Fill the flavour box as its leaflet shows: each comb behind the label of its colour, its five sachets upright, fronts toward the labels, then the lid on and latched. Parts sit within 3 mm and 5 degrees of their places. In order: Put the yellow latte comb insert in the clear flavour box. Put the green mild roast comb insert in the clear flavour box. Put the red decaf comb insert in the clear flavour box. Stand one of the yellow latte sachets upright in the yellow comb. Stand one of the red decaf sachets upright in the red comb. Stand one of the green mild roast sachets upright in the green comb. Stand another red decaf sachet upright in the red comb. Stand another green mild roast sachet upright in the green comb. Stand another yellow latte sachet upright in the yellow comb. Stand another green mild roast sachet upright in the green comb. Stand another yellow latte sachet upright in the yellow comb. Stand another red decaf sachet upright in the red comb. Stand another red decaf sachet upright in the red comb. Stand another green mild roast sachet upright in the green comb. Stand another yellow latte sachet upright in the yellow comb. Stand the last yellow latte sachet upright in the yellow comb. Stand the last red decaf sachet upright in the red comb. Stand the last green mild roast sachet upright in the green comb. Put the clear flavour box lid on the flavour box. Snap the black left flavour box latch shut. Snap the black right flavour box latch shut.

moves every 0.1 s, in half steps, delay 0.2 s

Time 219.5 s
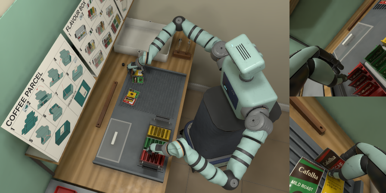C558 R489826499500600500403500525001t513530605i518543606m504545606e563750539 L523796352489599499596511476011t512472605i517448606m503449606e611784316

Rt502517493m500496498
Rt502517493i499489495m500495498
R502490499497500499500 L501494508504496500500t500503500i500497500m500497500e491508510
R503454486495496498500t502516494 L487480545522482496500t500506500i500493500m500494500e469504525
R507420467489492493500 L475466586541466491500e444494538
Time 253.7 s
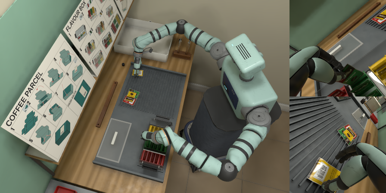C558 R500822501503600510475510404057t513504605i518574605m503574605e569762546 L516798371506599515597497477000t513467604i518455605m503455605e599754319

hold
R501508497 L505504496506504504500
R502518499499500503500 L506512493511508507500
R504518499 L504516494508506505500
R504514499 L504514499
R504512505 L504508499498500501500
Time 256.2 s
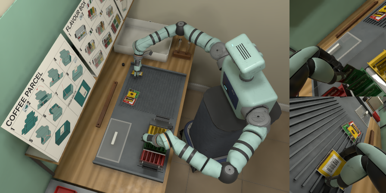C558 R500828501503599511475511404036t513515605i518562605m503564605e569765545 L517804371503599514597501474000t513467604i518455605m503455605e600758318

R501496491504498500500t500506499i500495499m500498500 L505504513484500504500
R501496491504500500500t500508498i500495499m501498499 L507502512486500503500
R501496491504500499500t500507499 L506502511489500504500
R502496493504500499500t500503500i500499500 L503500507493500503500
Ri500501500 L503498501
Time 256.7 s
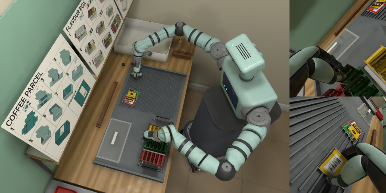C558 R500828500503599514475515404025t513521604i518557605m503559605e567765544 L517806374500600501597500474000t513467604i518455605m503456605e598757320

Rm500501501
hold
R504496499498500501500t500502500i500496500m500499501 Lt501494498i500503499m500502499
R504496500494500502500t500507498i500493499m500497500 L502498499501500502500t500498500i500501500m500501500
R503494501491500504500t501512496i500489498m500495499 Lt500501500i500499500m500499500
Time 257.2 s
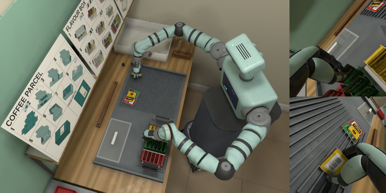C558 R499828499504599515475516404023t513522604i518557605m503558604e567765543 L517806374499600499597500474000t513467604i518455605m503456604e597756321

R503492501486500503500t501513496i499490498m500494499 Lt500501500i500499500m500498500
R503492501486500503500t501507498i500495499 Lt500502500i500498500m500497500
R503494501486500503500t500498501i500500501m500499500 Lt500502500i500497500m500496500
R503494501487500505500t499496502m500500501 L502496499t500503500i500497500
R503494501493500503500m500500501 L504486499m500496501
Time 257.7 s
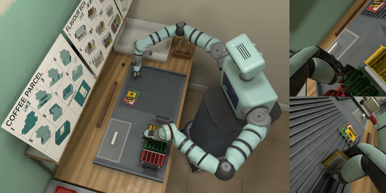C558 R500827499501600504475504403004t514533601i518547603m503552604e569766545 L517806374499600499597501474003t513470605i518453605m503454604e597757320

Rt500499501i500499500m500499501 L504474499m500496501
Rt500503500i500497500m500497500 L502460499i500499500
Rt500500501i500499501m500497500 L502448499
Ri500499501m500496500 L502462499
Rt499500502i500498501m500496501
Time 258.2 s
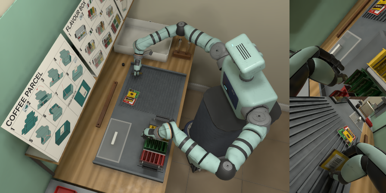C558 R499826499500600500475500403004t513531603i518546604m503550605e570767546 L517798374499600499597501474009t513472605i518451605m503450605e598753320

Rt500502501i500496500m500496500
Rt500503501i500495500m500495500
Rt500504500m500495500
R504492499t500506498i500497498m500499499
Rt501512495i499493496m500498498
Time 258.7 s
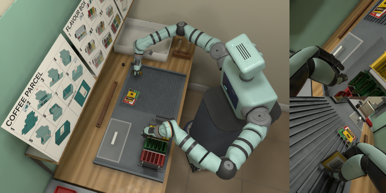C558 R499826499500600500475500403002t513531605i518544606m503545605e570767546 L517797374499600499597501474009t513472605i518450605m503450605e597752320

R502492499t502517492i499490495m501497497
R502490499
R502490499t502515494m501495498
R502492499
R502492499i498489495
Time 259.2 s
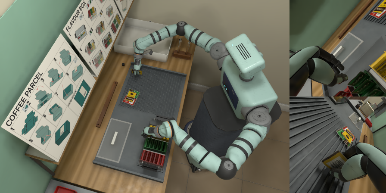C558 R500825499500600500475500403000t513533604i518544605m504545605e570766546 L517797374499600499597501474009t513472605i518450605m503450605e597752320

R502492499
R502492499
R504492499
R504494499
hold
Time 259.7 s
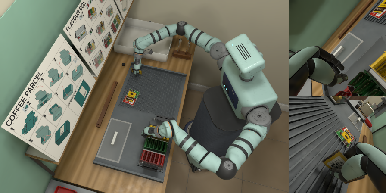C558 R499824499500600500475500403000t512533604i515544605m504545605e570766546 L517797374499600499597501474009t513472605i518450605m503450605e597752320

hold
R516452485500492504500 L516472537524512495500t500503500i500496500m500496501
R531410469501480508500 L529446577548524491500t500506500i500493500m500493501
R557406447502464516500 L534436590557528487500m500494500
R575422427502450523500 L534440590559528486500
R582430418500444523500 L532442592559528486500
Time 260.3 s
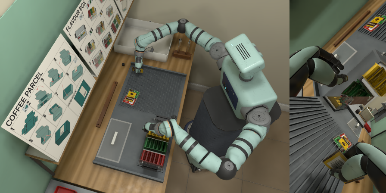C558 R502815496497600501482500402000t512533604i515544605m504544605e572761548 L520792383503599516594502466014t513474605i518448605m503447605e598752320

R584432417500442523500 L531442593559528486500
R584432417502442523500e493476494 L529442594560528488500
R584430417502442523500e484480487 L531442593560528488500
R584430417500442523500 L533444594559528486500
R584432417500442523500 L533448594557526487500
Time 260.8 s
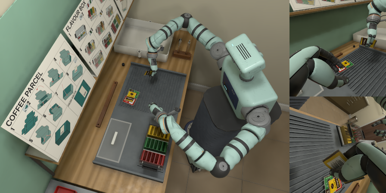C558 R525794472472596494536505407000t512533604i515544605m504544605e574752549 L530774412527573563582517445022t513478605i518443605m503443605e591765327

R585434419500442523500 L533468588545520489500
R578436424500446523500 L535490577529512493500
R550460451501466515500 L523498545
R521484482 L512498515506502500500
hold
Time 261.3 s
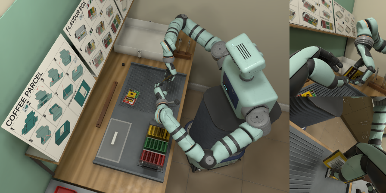C558 R543778453459589479572518433000t512533604i515544605m504544605e566750542 L538765434545543578574531440022t513478605i518443605m503443605e586777339

L502498499500500500500
L503498501t500495500i500503500m500502500
L505498507496502500500t500493500i500505500m500504500
L508502516493504498500i500505500m500504500
L513506523496504500500t500494500i500505500m500504500
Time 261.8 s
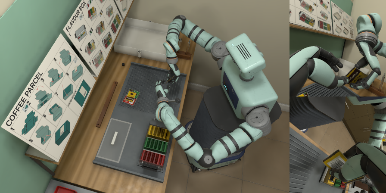C558 R546776450459588477575519437000t512533604i515544605m504544605e564749540 L539765437546541579573532440019t513476605i518445605m503444605e586778340

L516508526t500495500i500505500m500505500
L516508520t500495500i500505500
L510504509t500494500i500506500m500505500
L505500502i500506500m500505500
L504498500i500506499m500505500
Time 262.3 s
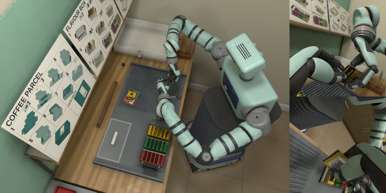C558 R546776450459588477575519437000t512533604i515544605m504544605e564749540 L542768442548543576572530438005t513468605i518451606m503450605e584778342

Lt500499499i500501499m500505500
Rt502514495i501488495 Lt500493497i499504498m500500499
Lt501487496i499506498m500501499
Lt501487496i499507498m500501498
Rt502511496i503490496m500497498 Lt501489497
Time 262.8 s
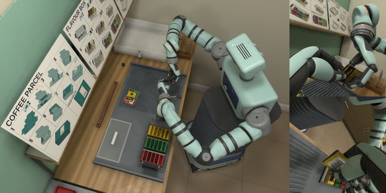C558 R546776450459588477575519437000t512533604i515544605m504545605e564749540 L542768443548543576572530438000t513467605i518455606m503455606e584779343

Rt501504499i501497499m500499500 L504496499m500503498
R504494499t500499500i500501500m500501500
Ri498501500m500501500 L502494499
R502494499t500498500i499502500m500502500 L502494499
R502494499t500498500i499502500m500503500 L504494499
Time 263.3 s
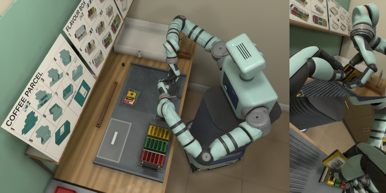C558 R546776450459588477575519437000t512532604i515545605m504545605e564749540 L542768443548543576572530438000t513465605i518454606m503453605e585779343

Rt500494500i499507500m500507500 L503494497
R506496504t500489500i500512500m500509500 L499490492
R511500513t500484500i501515500m500512500 L495486487
R521508528t500481500i501518500m500515500 L489480476
R525514538500504500500t501480500i501520500m500517500 L483478466
